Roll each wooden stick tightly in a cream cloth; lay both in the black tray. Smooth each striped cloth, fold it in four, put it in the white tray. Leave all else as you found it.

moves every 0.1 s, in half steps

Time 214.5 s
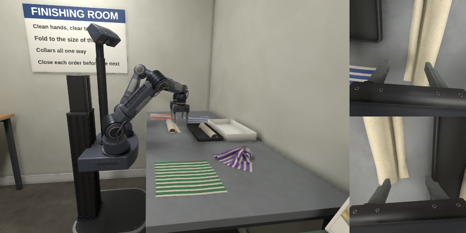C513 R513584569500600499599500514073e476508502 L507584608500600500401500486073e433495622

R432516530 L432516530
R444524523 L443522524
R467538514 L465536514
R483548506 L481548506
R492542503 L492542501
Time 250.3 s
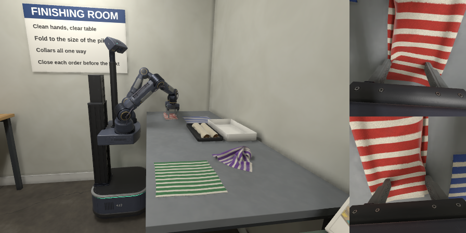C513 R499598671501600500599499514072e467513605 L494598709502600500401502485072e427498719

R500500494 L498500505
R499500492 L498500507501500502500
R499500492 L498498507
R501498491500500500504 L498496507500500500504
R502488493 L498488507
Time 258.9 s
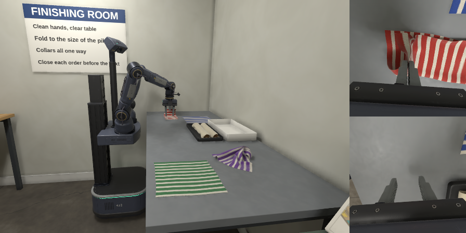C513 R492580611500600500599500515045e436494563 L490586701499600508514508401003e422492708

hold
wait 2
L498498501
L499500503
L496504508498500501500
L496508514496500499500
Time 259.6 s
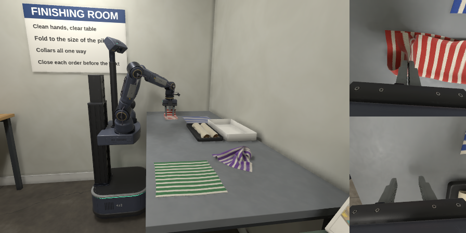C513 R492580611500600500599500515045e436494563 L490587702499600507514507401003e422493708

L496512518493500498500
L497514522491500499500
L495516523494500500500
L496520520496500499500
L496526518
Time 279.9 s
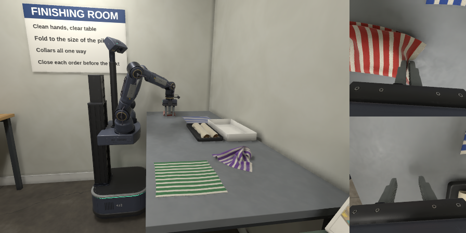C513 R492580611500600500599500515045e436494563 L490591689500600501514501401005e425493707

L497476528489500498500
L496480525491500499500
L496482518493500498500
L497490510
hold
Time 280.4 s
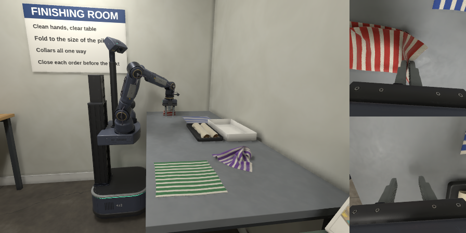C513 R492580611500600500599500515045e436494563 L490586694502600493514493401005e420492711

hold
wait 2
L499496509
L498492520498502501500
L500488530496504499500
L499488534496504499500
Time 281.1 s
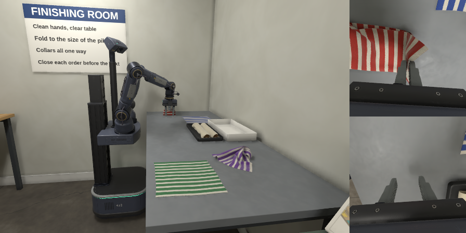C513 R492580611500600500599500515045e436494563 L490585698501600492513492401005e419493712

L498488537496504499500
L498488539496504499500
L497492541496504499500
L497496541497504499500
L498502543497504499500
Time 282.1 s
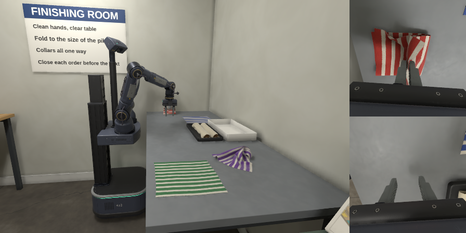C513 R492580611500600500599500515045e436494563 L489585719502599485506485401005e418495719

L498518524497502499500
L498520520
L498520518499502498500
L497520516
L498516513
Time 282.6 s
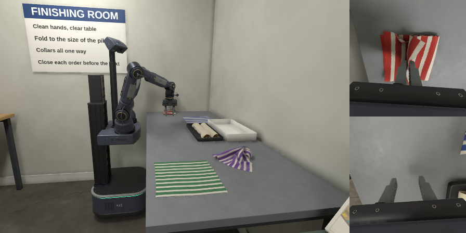C513 R492580611500600500599500515045e436494563 L489591726503599484504484401005e420496721

L499512509498500501500
L499506504
hold
hold
L498500501502502499504
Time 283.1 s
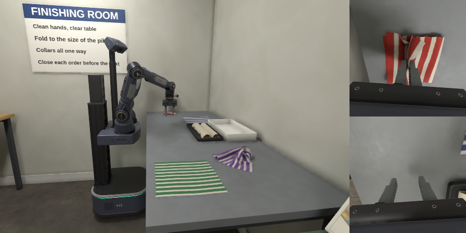C513 R492580611500600500599500515045e436494563 L489593727502599483504483402005e421497722

L497502503502502499509
L498502505
L496502508502500499510
L496502508
L496500508503500501511
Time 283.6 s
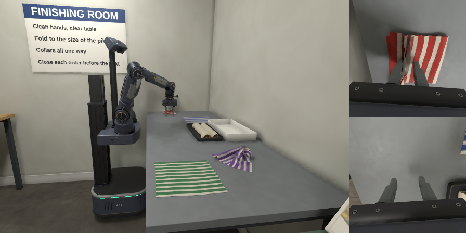C513 R492580611500600500599500515045e436494563 L489594729502599484503484401029e421497722

L497500510505500502500
L498498511509500501512
L498498511511500501500
L496498512511500501507
L498498511509500501500
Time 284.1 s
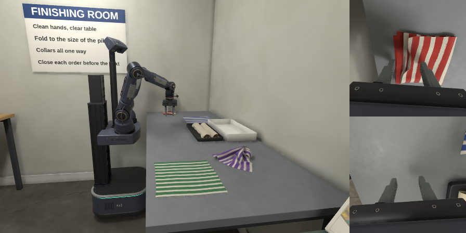C513 R492580611500600500599500515045e436494563 L488594733501600493503493400053e421497721

L496498508506500500500
L497500503
hold
hold
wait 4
L499488498504498501500
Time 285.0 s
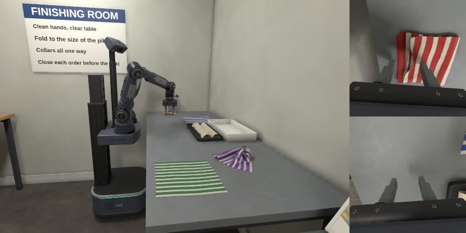C513 R492580611500600500599500515045e436494563 L488594733501600494503494400053e421497721

L499478496509496501497
L497478492509498501500
L497484486505498502500
L502490468503500501500
L503496454502500499495
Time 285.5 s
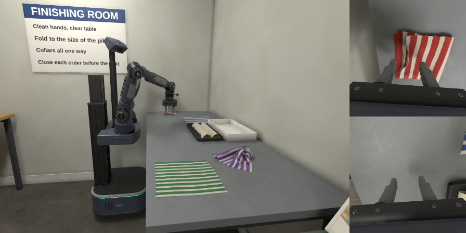C513 R492580611500600500599500515045e436494563 L489590730500600500506500400050e420495718

L502500455
L501506466
L500518481
L497528492
L497526497
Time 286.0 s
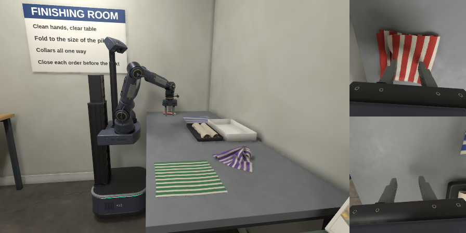C513 R492580611500600500599500515045e436494563 L489594722500600501506501400044e422495717

L497518499
L498512501
L498510501
L498508501
L498506501
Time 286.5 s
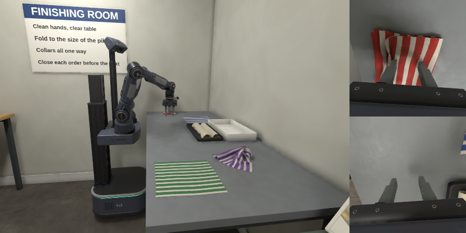C513 R492580611500600500599500515045e436494563 L489598722500600501506501400044e424496717

hold
hold
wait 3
L499500496
L500500487
L501500478
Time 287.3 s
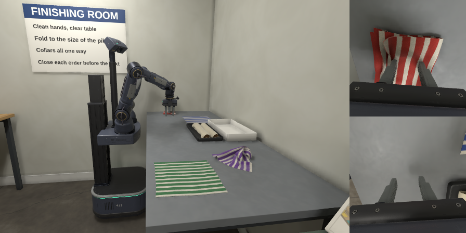C513 R492580611500600500599500515045e436494563 L489598721500600501506501400044e424496716

L502500474500498500500
L502500470
L501500466
L502500463500498500500
L504502461
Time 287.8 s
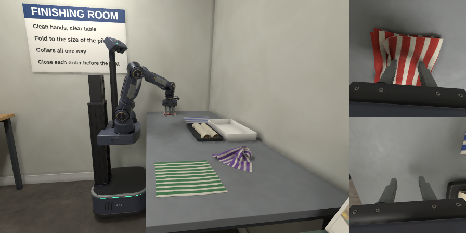C513 R492580611500600500599500515045e436494563 L490598712500600501508501400044e425495714

L503500459
L502500457498498501500
L503502454
L503500453500498500500
L502500451500498500500
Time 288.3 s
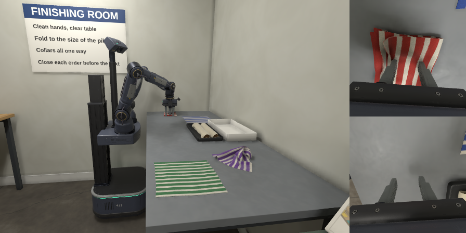C513 R492580611500600500599500515045e436494563 L491598700500600501509501400044e427495710

L503500453500498500500
L503500454500498500500
L503500454500498500500
L503500454
L503500454499498498500
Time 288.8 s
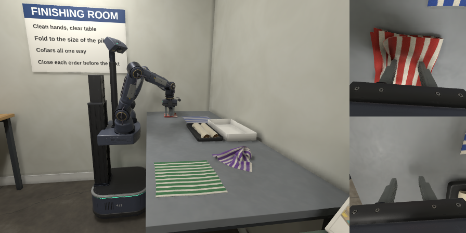C513 R492580611500600500599500515045e436494563 L493598688500600501511501401044e430495705

L504500456499496498500
L503502459
L502502461
L503500465498498501500
L502500468
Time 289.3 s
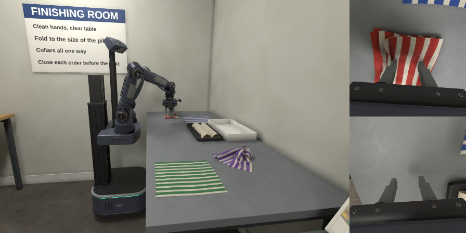C513 R492580611500600500599500515045e436494563 L494598677500600500514500401044e432496700

L501500472
L500500477
L502502482
L502502487500498500500
hold
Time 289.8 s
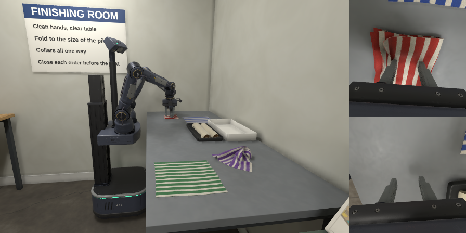C513 R492580611500600500599500515045e436494563 L494598672500600500515500401044e434496697

hold
hold
L497500503500502500507
L498500507502502499515
L497502510
L498500511500500500514
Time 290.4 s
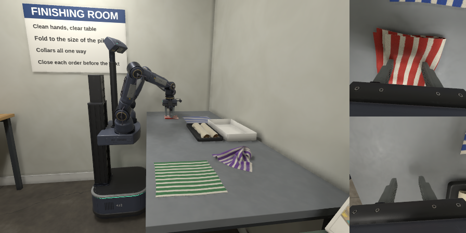C513 R492580611500600500599500515045e436494563 L494598673500600501514501401065e434496697

L498502511
L498502511500500500508
L496502512
L496502512500500500508
L498502513
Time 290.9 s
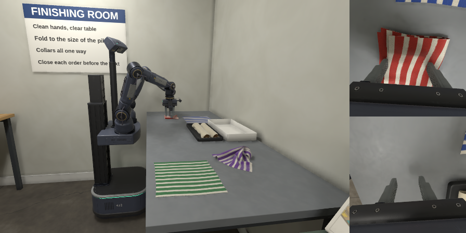C513 R492580611500600500599500515045e436494563 L494598676500600501514501401082e433496699

L498502511500500500508
L496502512
L498502511
hold
hold
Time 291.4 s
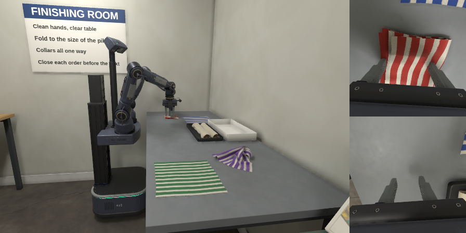C513 R492580611500600500599500515045e436494563 L494598677500600500514500401090e433496700

hold
L498490505
R496498501 L498478505
R497498503 L498468505499500498500
R497498503 L497464503
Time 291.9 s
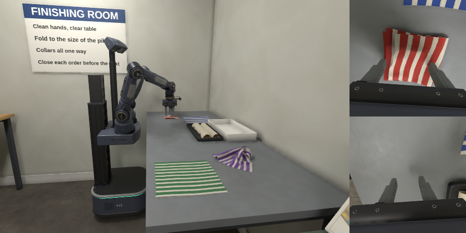C513 R492580611500600500599500515045e436494564 L494594678500600500514500401090e430495701

R496500506 L498466507500502500500
R495500510 L498470513500504500495
R496500518 L496472527500510500500
R494500527 L496474539500518500487
R493500536 L495474553500524500500
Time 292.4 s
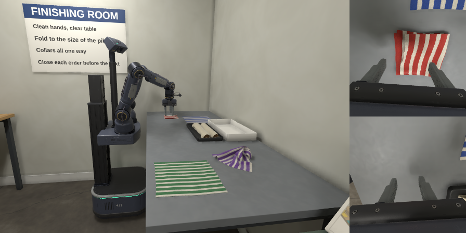C513 R491581615500600500599500515045e438495565 L493586684500600500506500400090e426493704

R493500542 L495476561500528500480
R491500547 L495476565500532500500
R489502548 L495480567500534500492
R491502547 L494482563500534500500
R491502549 L495484561500536500495
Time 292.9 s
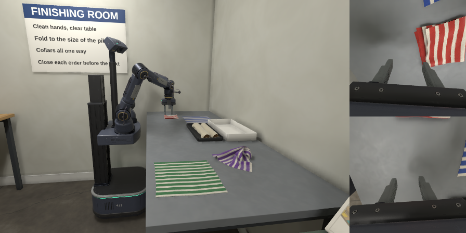C513 R489581629500600500599500515045e444496570 L492580703500600499473499404057e420493712

R491500549 L495488553502534499500
R492502545 L495490546502532499496
R491502543 L495490542500532500500
R492502545 L496492539500534500495
R491502547 L496492539502534499500
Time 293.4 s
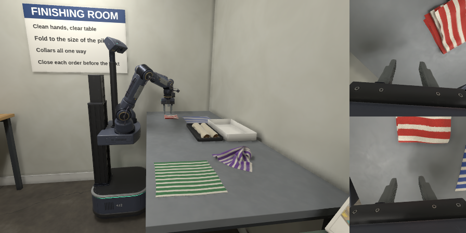C513 R487582642500600500599500515045e449498577 L492578715500600500444500417048e417493716

R491504547 L496492537502534499496
R491504547 L495494535500534500500
R491504547 L496496531500534500496
R491506549 L496496525500536500500
R492506551 L497496522500536500495
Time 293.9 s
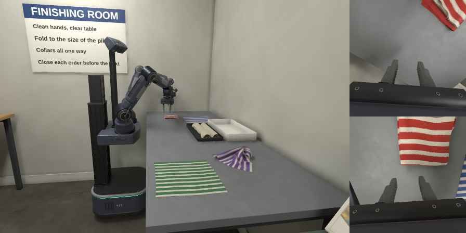C513 R485584656500600500599500514045e455500587 L491577724500600500419500441035e416494719

R491510554 L496498518500534500500
R488516559 L496498514502536499497
R490520556 L498498511502536499500
R491520543 L498498507500532500500
R494518525 L497498503500530500500
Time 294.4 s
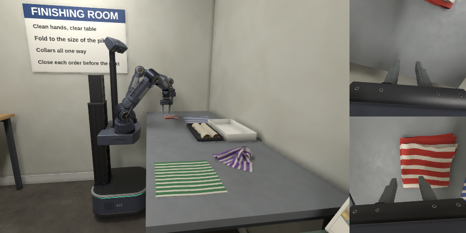C513 R483589670500600500599500515045e459504599 L490577728500600500405500470032e416495721

R496514512 L497498499500528500500
R498510505 L499498496500524500500
R499508503 L499498498500518500500
L497498499502510499500
hold
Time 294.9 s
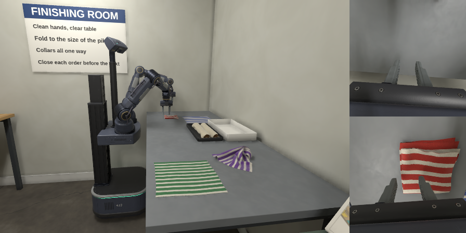C513 R483591672500600500599500515045e460505601 L490577728500600500401500486032e415495722

L499498498
hold
hold
hold
R497506503501500497497
R494514508502500493500
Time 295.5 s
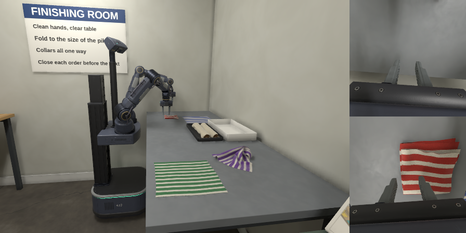C513 R483592672502600500599498514045e460505602 L490577728500600500401500486032e415495722

R493518511501500491500
R496518512501500491500
R496516508
R497512503501500497500
R498510501
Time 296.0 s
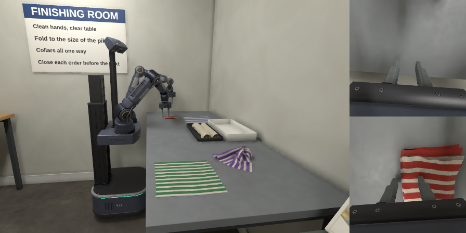C513 R482596675507600501599493514042e460506605 L490577728500600500401500486032e415495722

R499510498
R499508498
R499506498
R497504499
R497502499
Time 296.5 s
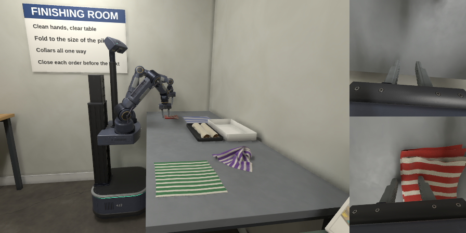C513 R482598675507600501599493514042e460506605 L490577728500600500401500486032e415495722

hold
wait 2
R500502500499500498495
R502502499499500498491
R504502501501500497500
R506502500501500497487
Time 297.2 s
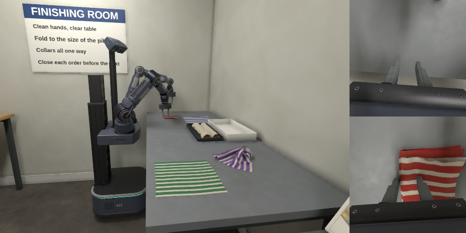C513 R483598675508600501599492515030e460506606 L490577728500600500401500486032e415495722

R506502500501502497500
R506502498501502496495
R506502498501500496500
R504502499501500496496
R506502498
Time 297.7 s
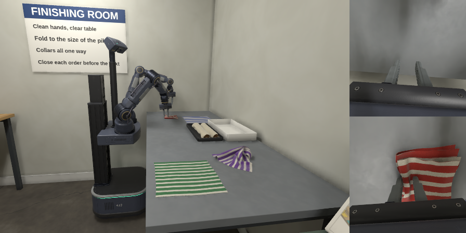C513 R484598675510599502598489514021e460506606 L490577728500600500401500486032e415495722

R506502498501500497495
R508502499
R504500499499500498496
R504500499
R502500499500500500500
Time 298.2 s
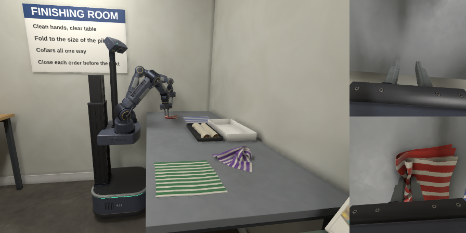C513 R485598675512599502598488514013e460506606 L490577728500600500401500486032e415495722

hold
hold
R499502498
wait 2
R501500497500500500497
R504500499500500500494
R504500499
R504500499
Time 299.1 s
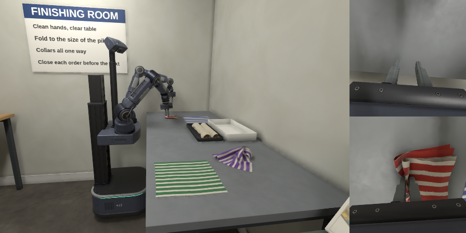C513 R486598675512599502598488514006e460506606 L490577728500600500401500486032e415495722

hold
hold
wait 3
R501494497499500498500
R504482499501500496500
R504472499502500493500
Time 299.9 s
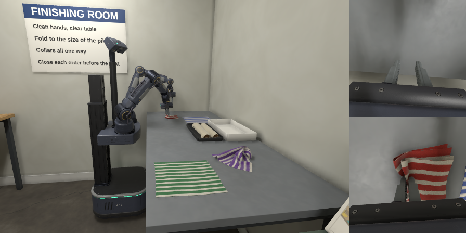C513 R487596675513599502598487514004e460506606 L490577728500600500401500486032e415495722

R502466499502500493500
R504464499501500491500
R508462499501500489500
R515460499502500487500e490490491
R516458499503500484500
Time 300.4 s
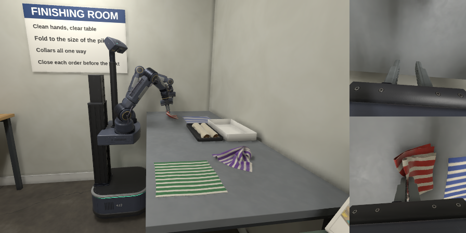C513 R490587676522597503596478514004e456502603 L490576728500600500401500486032e415495722

R518458498503500484500
R518458498501500485500
R518460496502500487500
R515462495502500487500
R515460495502500487500
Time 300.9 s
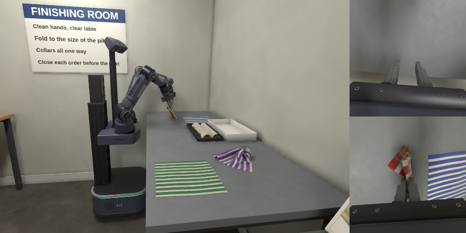C513 R495576675535593505592464514004e451498601 L490577728500600500401500486032e415495722

R515460493502500487500
R514462491502500489500
R514466491502500489500
R512472492501500491500
R506478494502500493500
